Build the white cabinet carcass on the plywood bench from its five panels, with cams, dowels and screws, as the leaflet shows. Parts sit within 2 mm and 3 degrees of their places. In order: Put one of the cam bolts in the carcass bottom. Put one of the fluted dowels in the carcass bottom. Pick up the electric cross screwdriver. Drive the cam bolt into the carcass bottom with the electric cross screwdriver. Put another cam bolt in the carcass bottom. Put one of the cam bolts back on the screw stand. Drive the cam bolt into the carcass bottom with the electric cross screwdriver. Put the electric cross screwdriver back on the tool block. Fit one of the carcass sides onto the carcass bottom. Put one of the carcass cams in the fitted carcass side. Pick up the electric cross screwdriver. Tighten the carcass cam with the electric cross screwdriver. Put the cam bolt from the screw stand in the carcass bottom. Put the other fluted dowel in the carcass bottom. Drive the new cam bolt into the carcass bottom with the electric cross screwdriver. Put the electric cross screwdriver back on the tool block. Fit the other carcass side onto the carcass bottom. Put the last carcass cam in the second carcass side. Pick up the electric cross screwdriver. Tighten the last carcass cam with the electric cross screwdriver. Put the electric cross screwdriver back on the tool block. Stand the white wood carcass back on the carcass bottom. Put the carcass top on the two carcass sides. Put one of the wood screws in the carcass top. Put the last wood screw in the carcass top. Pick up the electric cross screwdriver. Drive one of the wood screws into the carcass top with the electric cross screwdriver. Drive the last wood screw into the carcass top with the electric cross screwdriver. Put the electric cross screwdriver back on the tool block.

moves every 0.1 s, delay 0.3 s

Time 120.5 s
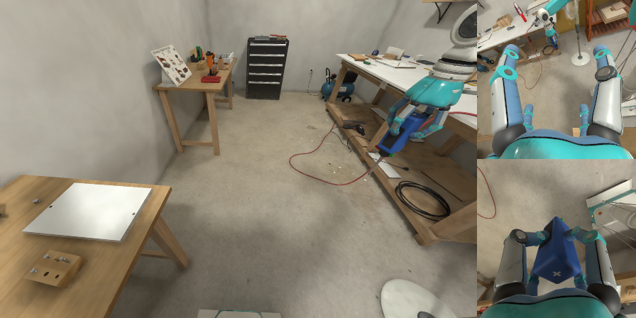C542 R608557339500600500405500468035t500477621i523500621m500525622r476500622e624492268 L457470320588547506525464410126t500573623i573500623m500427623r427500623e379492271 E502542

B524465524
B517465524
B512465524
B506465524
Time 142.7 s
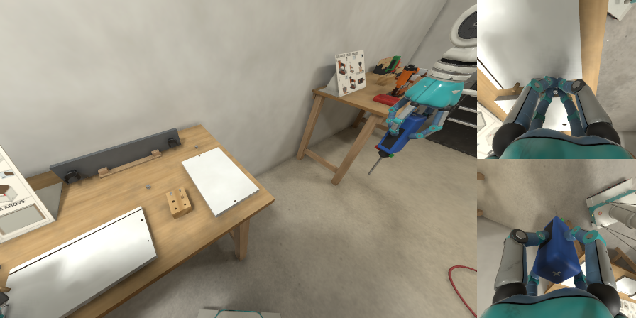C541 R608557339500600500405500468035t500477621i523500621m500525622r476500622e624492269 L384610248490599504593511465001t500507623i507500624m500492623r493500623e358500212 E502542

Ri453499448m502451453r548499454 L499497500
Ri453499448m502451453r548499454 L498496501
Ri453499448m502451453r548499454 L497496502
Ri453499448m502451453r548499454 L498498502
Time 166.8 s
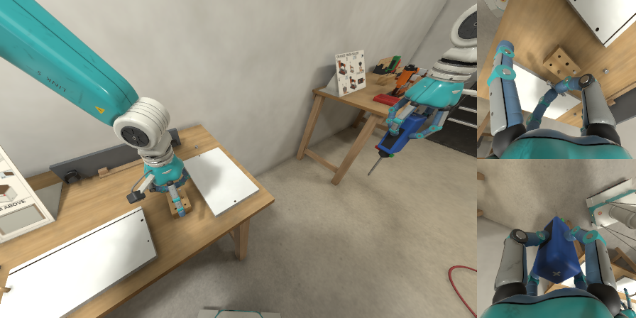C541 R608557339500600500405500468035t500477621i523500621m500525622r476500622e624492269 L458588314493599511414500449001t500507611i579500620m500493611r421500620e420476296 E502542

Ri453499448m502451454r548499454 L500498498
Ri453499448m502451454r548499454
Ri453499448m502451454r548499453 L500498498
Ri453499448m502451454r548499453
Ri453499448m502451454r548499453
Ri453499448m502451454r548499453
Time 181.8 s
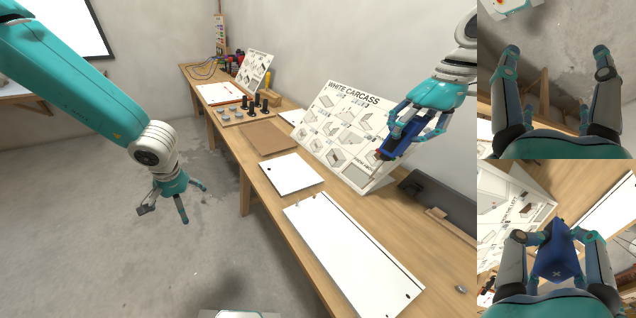C541 R602556334500600500407500462035t500477621i523500621m500525622r476500622e626492266 L459598313493599512411500454126t500572623i573500623m500427623r427500623e422485295 E502542

R453489473500486500500i453499448m501451454r548498453 L501498500
R451489476500486500500i453499448m501451454r548498453
R454491476499487500500i453499448m501451454r548498453 L500499500
R462500478499489500500i453499448m501451454r548498453
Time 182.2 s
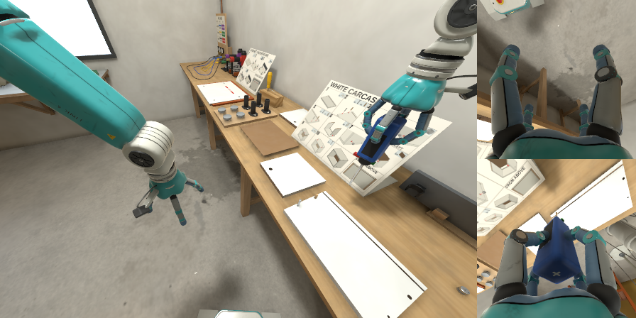C541 R581552324500600500418500443035t500477621i523500621m500525622r476500622e625493268 L458598312494599512412500452126t500572623i573500623m500427623r427500623e421485295 E502542

R472511484500492501500i453499448m501451454r548498453
R483517491500495501500i453499448m501451454r548498453
R494518496i453499448m501451454r548498453
R500511498i453499448m501451454r548498453
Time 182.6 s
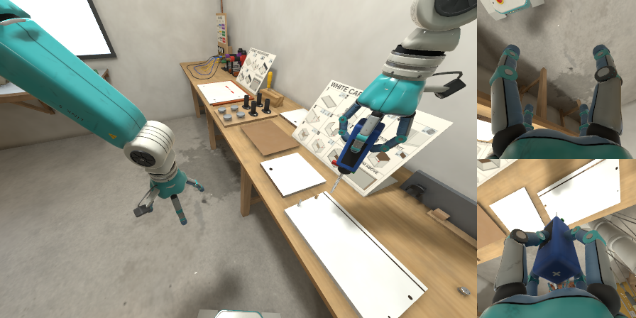C541 R562550314501600500430501428035t500477621i523500621m500525622r476500622e620495271 L458599313494599512412500452126t500572623i573500623m500427623r427500623e422485295 E502542

Ri453499448m501451454r548498453
Ri453499448m501451454r548498453
Ri453499448m501451454r548498453
R499498500i453499448m501451454r548498453
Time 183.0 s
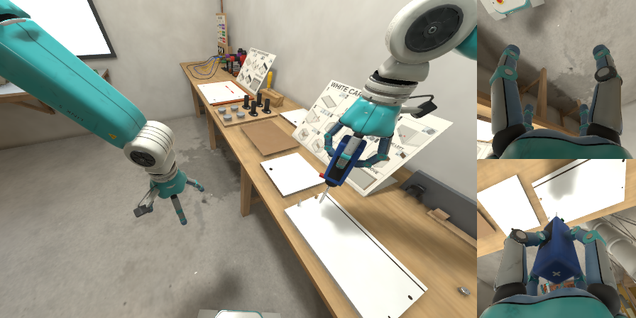C541 R558557311500600500434500425035t500477621i523500621m500525622r476500622e618499271 L458599313494599511412500452126t500572623i573500623m500427623r427500623e422485294 E502542

R497499503i453499448m501451454r548498453
R493499506500500501500i453499448m501451454r548498453
R488500510500500502500i453499448m501451454r548498453
R485501513500500502500i453499448m501451454r548498453
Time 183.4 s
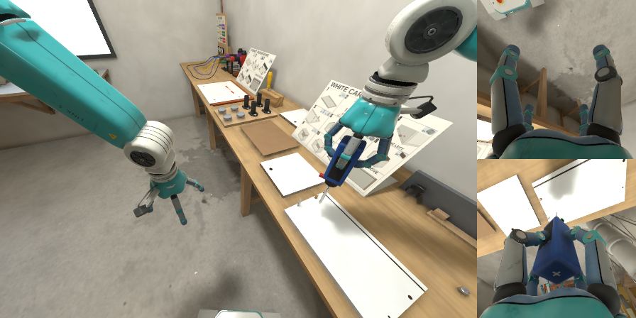C541 R558558312500600500433500425035t500477621i523500621m500525622r476500622e618499271 L458599313494599512412500452126t500572623i573500623m500427623r427500623e422485295 E502542

R487502512500500502500i453499448m501451454r548498453
R491504509i453499448m501451454r548498453
R495504504i453499448m501451454r548498452
R498503500i453499448m501451454r548498452
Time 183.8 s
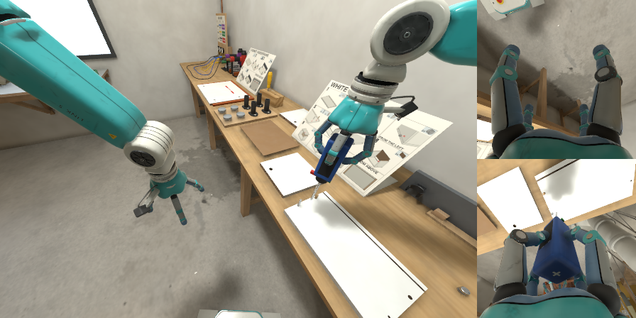C541 R553559316498600499433498425035t500477621i523500621m500525622r476500622e613501274 L458599313494599512412500452126t500572623i573500623m500427623r427500623e422485295 E502542

Ri453499448m501451454r548498453
Ri453499448m501451454r548498453
Ri453499448m501451454r548498452
Ri453499448m501451454r548498452
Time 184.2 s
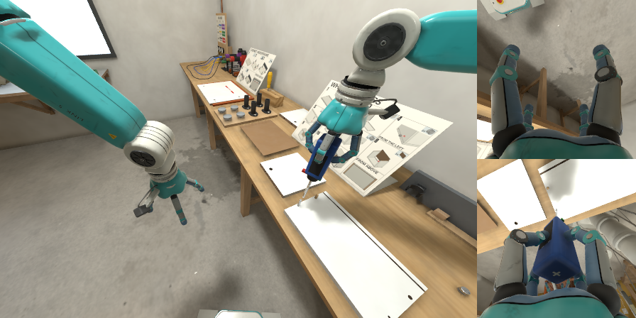C541 R550561319497600499434497425035t500477621i523500621m500525622r476500622e610502275 L458599313494599512412500452126t500572623i573500623m500427623r427500623e422485295 E502542

Ri453499448m501451454r548498452
R500499499i453499448m501451454r548498452
R500500500i453499448m501451454r548498452
R499500500i453499448m501451454r548498452
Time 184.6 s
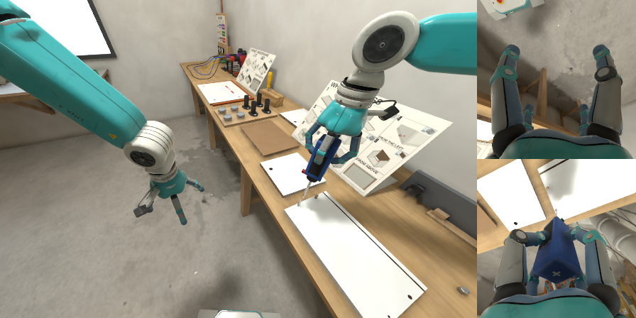C541 R550562319497600499434497425035t500477621i523500621m500525622r476500622e610502275 L458599313494599512412500452126t500572623i573500623m500427623r427500623e422485295 E502542

R499500500i453499448m501451454r548498452
Ri453499448m501451454r548498452
Ri453499448m501451454r548498452
Ri453499448m501451454r548498452
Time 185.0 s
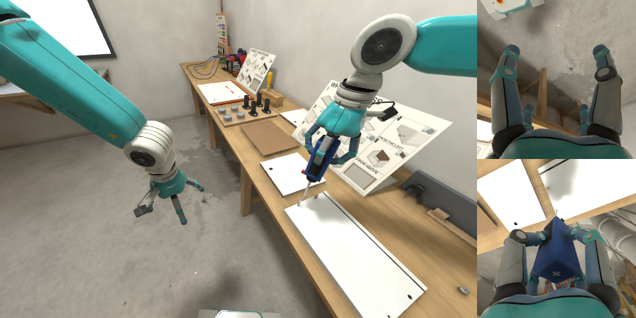C541 R550562319497600499434497425035t500477621i523500621m500525622r476500622e610502275 L458599313494599512412500452126t500572623i573500623m500427623r427500623e422485295 E502542

Ri453499448m501451454r548498452
Ri453499448m501451454r548498452
Ri453499448m501451454r548498452
Ri453499448m501451454r548498452
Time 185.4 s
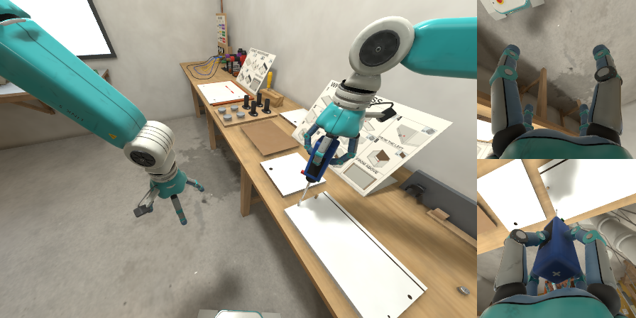C541 R550563319497600499434497425035t500477621i523500621m500525622r476500622e609503275 L458599313494599512412500452126t500572623i573500623m500427623r427500623e422485295 E502542

Ri453499448m501451454r548498452
R499497500i453499448m501451454r548498452
Ri453499448m501451454r548498452
Ri453499448m501451454r548498452
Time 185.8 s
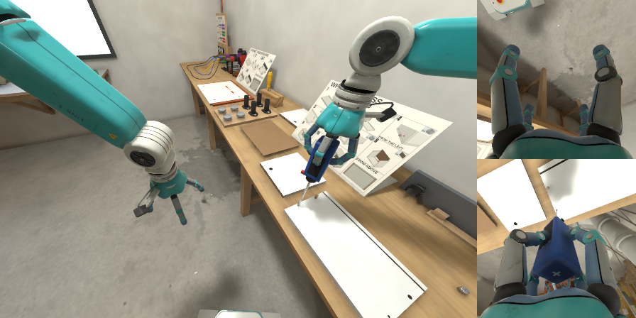C541 R550563319497600499434497425035t500477621i523500621m500525622r476500622e609503275 L458599313494599512412500452126t500572623i573500623m500427623r427500623e422485295 E502542

Ri453499448m501451454r548498452
R500499498i453499448m501451454r548498452
R500500497i453499448m501451454r548498452
R500501497i453499448m501451454r548498452
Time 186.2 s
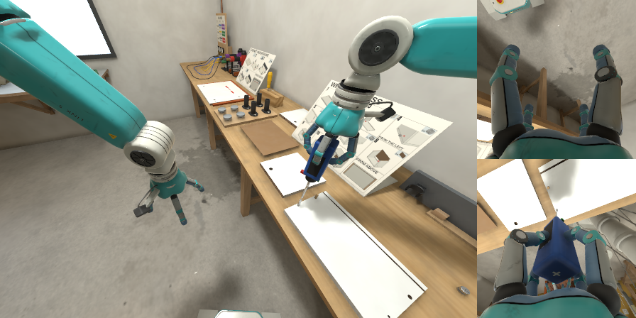C541 R550563320497600499434497425035t500477621i523500621m500525622r476500622e609502276 L458599313494599512412500452126t500572623i573500623m500427623r427500623e422485294 E502542

R500501499i453499448m501451454r548498452
R500501499i453499448m501451454r548498452
Ri453499448m501451454r548498452
R500500499i453499449m501451455r548498453
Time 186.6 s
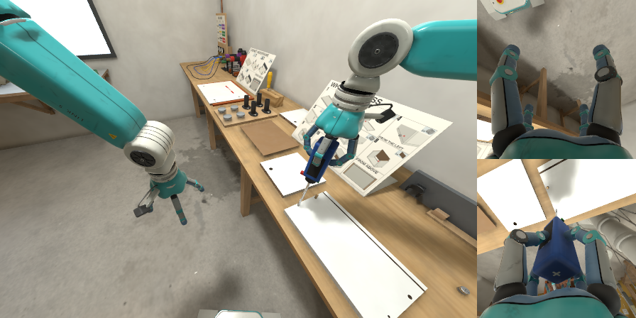C541 R550563319497600499434497425035t500477621i523500621m500525622r476500622e609503275 L458599313494599512412500452126t500572623i573500623m500427623r427500623e422485295 E502542

R500500499i453499448m501451454r548498452
R500501499i453499449m501451455r548498453
R500502499i453499449m501451455r548498453
R500503499i453499449m501451455r548498453
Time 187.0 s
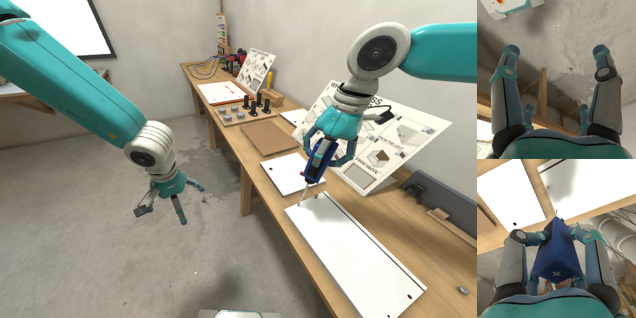C541 R550564319497600499434497425035t500477621i523500621m500525622r476500622e609503275 L458599313494599512412500452126t500572623i573500623m500427623r427500623e422485295 E502542

Ri453499449m501451455r548498453
R501503498i453499449m501451455r548498453
Ri453499449m501451454r548498453
R501502498500500500500i453499449m501451455r548498453
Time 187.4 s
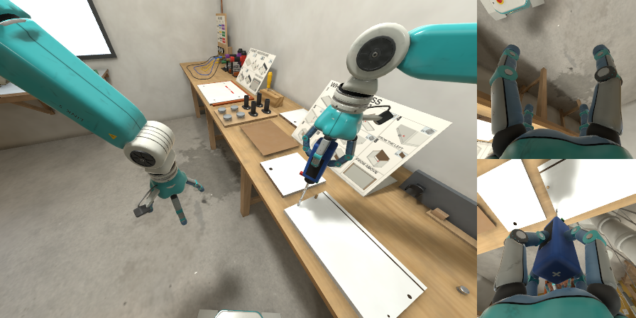C541 R550564320496600500434497425035t500477621i523500621m500525622r476500622e609503276 L458599313494599512412500452126t500572623i573500623m500427623r427500623e422485295 E502542

Ri453499449m501451455r548498453
Ri453499449m501451455r548498453
Ri453499449m501451455r548498453
R500501499i453499449m501451454r548498453
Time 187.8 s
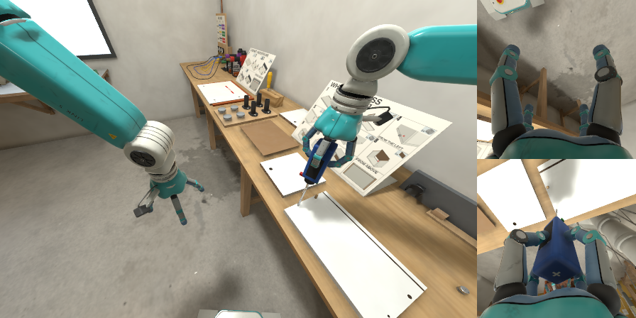C541 R550565319496600500434497425035t500477621i523500621m500525622r476500622e609504275 L458599313494599512412500452126t500572623i573500623m500427623r427500623e422485295 E502542

Ri453499449m501451454r548498453
Ri453499449m501451455r548498453
Ri453499449m501451455r548498453
Ri453499449m501451455r548498453
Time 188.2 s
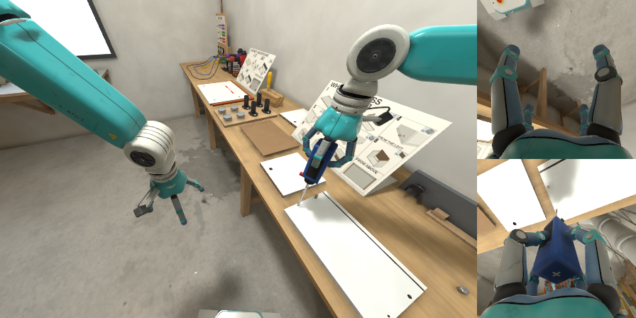C541 R550565319496600500434497425035t500477621i523500621m500525622r476500622e609504275 L458599313494599512412500452126t500572623i573500623m500427623r427500623e422485295 E502542

Ri453499449m501451454r548498453
Ri453499449m501451454r548498453
R501501499i453499449m501451454r548498453
Ri453499449m501451454r548498452
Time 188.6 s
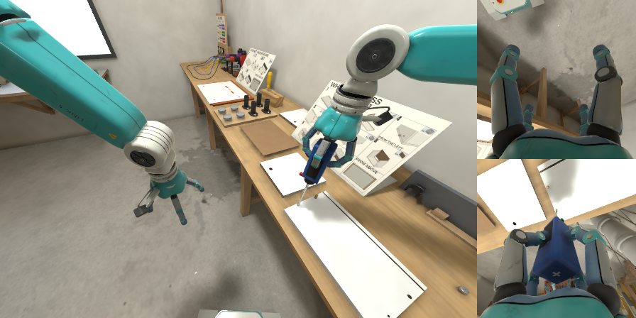C541 R550565319496600500434497425035t500477621i523500621m500525622r476500622e609504275 L458599313494599512412500452126t500572623i573500623m500427623r427500623e422485295 E502542

Ri453499449m501451454r548498452
Ri453499449m501451454r548498452
Ri453499449m501451454r548498452
Ri453499449m501451454r548498452
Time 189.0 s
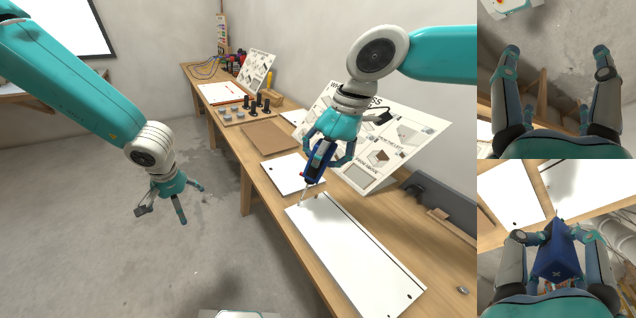C541 R550565319496600500434497425035t500477621i523500621m500525622r476500622e609504275 L458599313494599512412500452126t500572623i573500623m500427623r427500623e422485295 E502542

Ri453499449m501451454r548498452
Ri453499449m501451454r548498452
Ri453499449m501451454r548498452
Ri453499449m501451454r548498452
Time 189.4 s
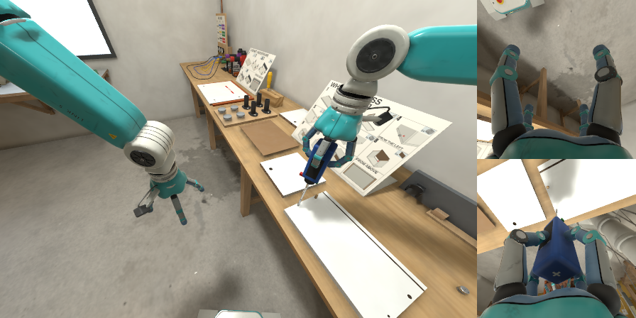C541 R550565319496600500434497425035t500477621i523500621m500525622r476500622e609504275 L458599313494599512412500452126t500572623i573500623m500427623r427500623e422485295 E502542

Ri453499449m501451454r548498452
Ri453499449m501451454r548498452
Ri453499449m501451454r548498452
Ri453499449m501451454r548498452
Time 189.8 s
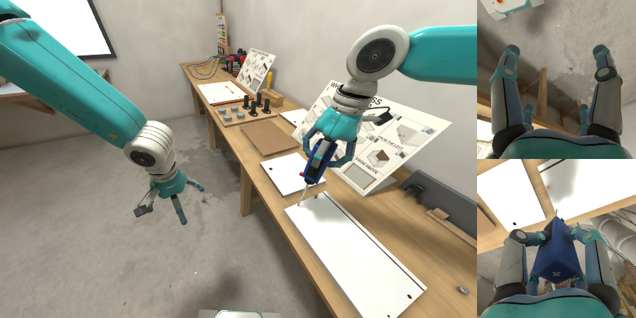C541 R550565319496600500434497425035t500477621i523500621m500525622r476500622e609504275 L458599313494599512412500452126t500572623i573500623m500427623r427500623e422485295 E502542

R500501499i453499449m501451454r548498452
R500503499i453499449m501451454r548498452
R500505499i453499449m501451454r548498452
R501507498i453499450m501451455r548498453
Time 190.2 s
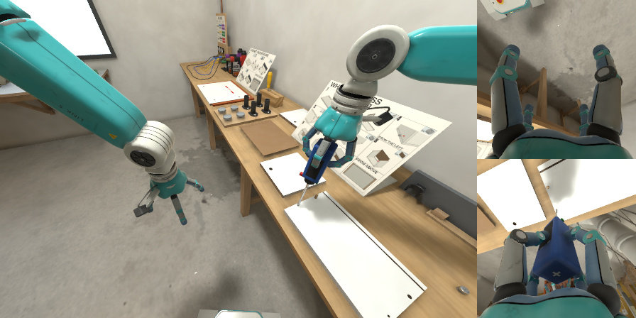C541 R550565319496600500434497425035t500477621i523500621m500525622r476500622e609504275 L458599313494599512412500452126t500572623i573500623m500427623r427500623e422485295 E502542

R501508498i453499450m501451454r548498452
R501510498i453499451m501451455r548498453
R501511498i453499451m501451455r548498453
R502512498t500538470i453500455m500451451
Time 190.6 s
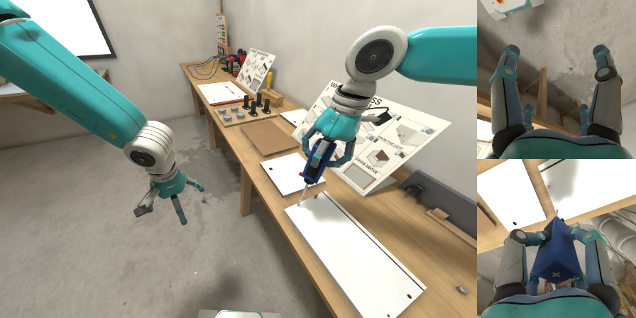C541 R550565320496600500434498425035t500477621i523500621m500525622r475500622e609504276 L458599313494599512412500452126t500572623i573500623m500427623r427500623e422485295 E502542

R502513498
hold
hold
R502512497
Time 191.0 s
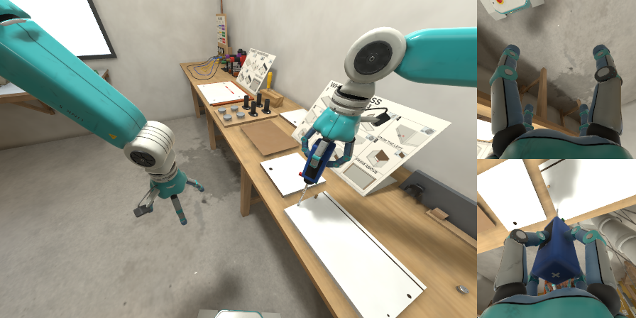C541 R550565320496600500434498425035t500477621i523500620m500525622r475500622e609504276 L458599313494599512412500452126t500572623i573500623m500427623r427500623e422485295 E502542

R502512497
hold
hold
hold
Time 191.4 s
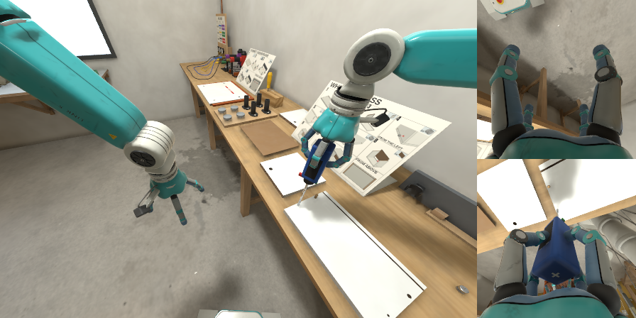C541 R550566320496600500434498425035t500477621i523500620m500525622r475500622e609504276 L458599313494599512412500452126t500572623i573500623m500427623r427500623e422485295 E502542

hold
R501510497
hold
hold
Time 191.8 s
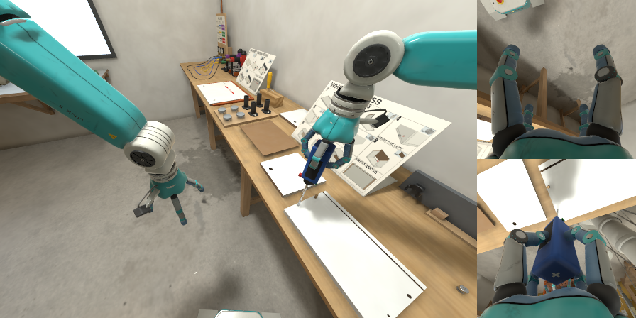C541 R550566320496600500435498424035t500477621i523500621m500525622r475500622e609504276 L458599313494599512412500452126t500572623i573500623m500427623r427500623e422485295 E502542

hold
R502511498
R502512498
R501513497
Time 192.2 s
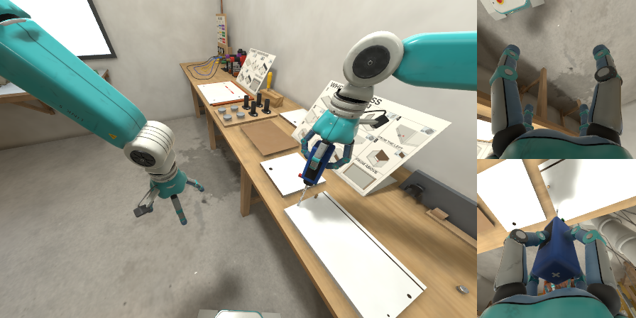C541 R550567320496600500435498424035t500477621i523500621m500525622r475500622e609504275 L458599313494599512412500452126t500572623i573500623m500427623r427500623e422485295 E502542

R501513497
hold
hold
hold
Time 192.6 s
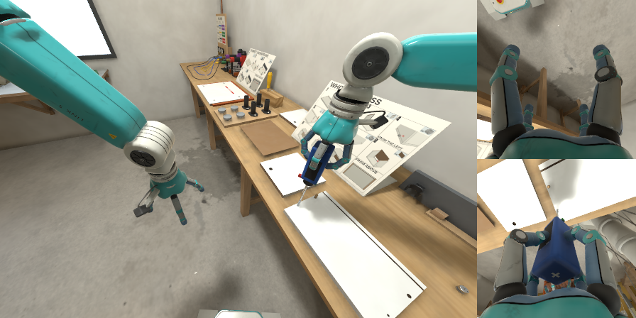C541 R550567320496600500435498424035t500477621i523500620m500525622r475500622e608505276 L458598313494599512412500452126t500572623i573500623m500427623r427500623e422485295 E502542

hold
hold
R503514498
hold
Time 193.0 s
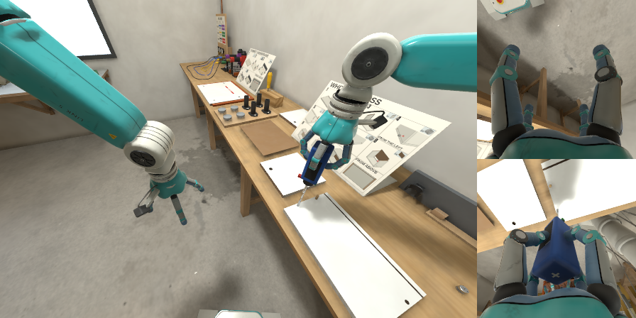C541 R549567320496600500436498424035t500477621i523500620m500525622r475500622e608505276 L458599313494599512412500452126t500572623i573500623m500427623r427500623e422485295 E502542

R502514497
hold
hold
hold
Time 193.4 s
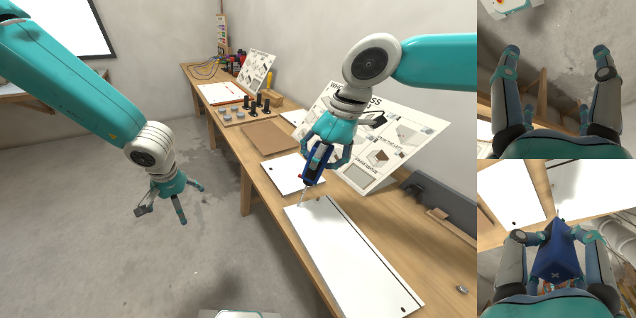C541 R550567320496600500436498423034t500477621i523500620m500525622r475500622e608505276 L458599313494599512412500452126t500572623i573500623m500427623r427500623e422485295 E502542

hold
hold
hold
R503506497
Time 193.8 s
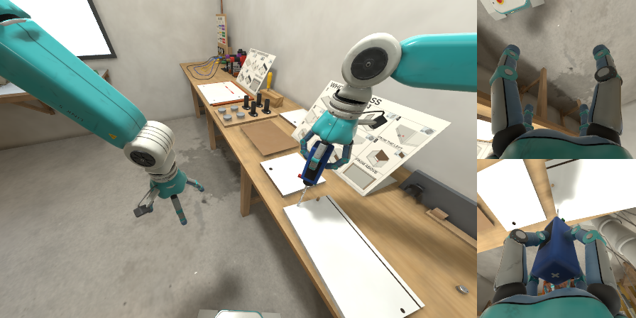C541 R549567320496600500435498424034t500477621i523500620m500525622r475500622e608505276 L458599313494599512412500452126t500572623i573500623m500427623r427500623e422485295 E502542

R503497497
R501481499
R499465499
R499464499
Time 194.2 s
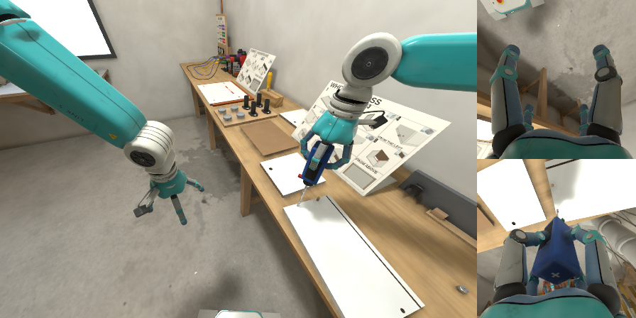C541 R550567320496600500435498424035t500477621i523500621m500525622r475500622e609504276 L458599313494599512412500452126t500572623i573500623m500427623r427500623e422485295 E502542

R500474498
R500486499
hold
hold
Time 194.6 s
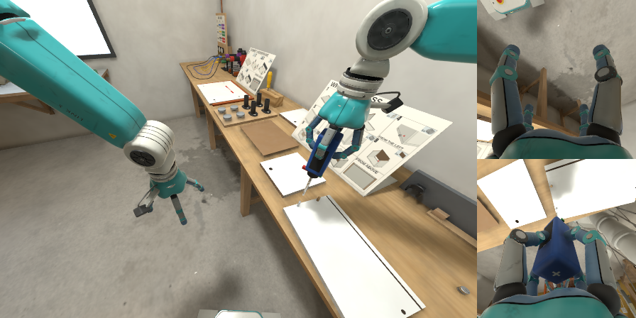C541 R550556319497600500434497425035t500477621i523500621m500525622r476500622e610500276 L458598313494599512412500452126t500572623i573500623m500427623r427500623e422485295 E502542

hold
R498497499 L498499498
L498499499 B500498506
B500498517
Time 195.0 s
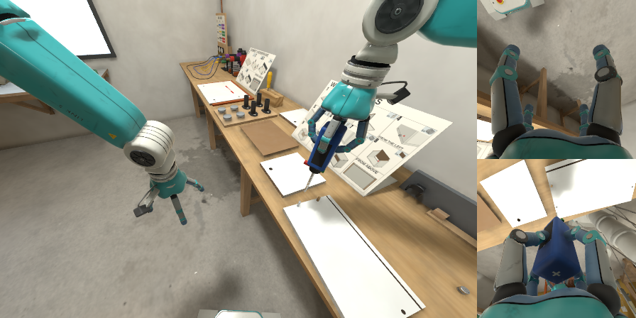C541 R550554319497600499434497425035t500477621i523500621m500525622r476500622e611499277 L458599313494599512412500452126t500572623i573500623m500427623r427500623e422485294 E502542

B500498531
R499498498 L499498498 B499499544
R498498499 B498501553
L499499499 B498502559
